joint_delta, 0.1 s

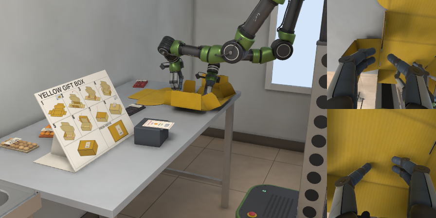R joints -23 4 86 35 -81 86, 473 -4 23, 19 -2 -98, 35 -93 8, 46, tips 0 -32 146, 12 31 147, -12 31 147. L joints -2 24 71 41 -98 101, 581 128 104, -14 0 -99, 1 -100 0, 26, tips 0 22 145, 12 -21 147, -12 -21 147. Torso joints 695. Base. Camera -236 1911 632, 43 -85 -31, -89 -45 0

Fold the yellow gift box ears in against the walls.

R491501481483518503516t500484502i500500501m500500500 L502560395497519479500t500500500i500500501m500500500 T499 B500500500
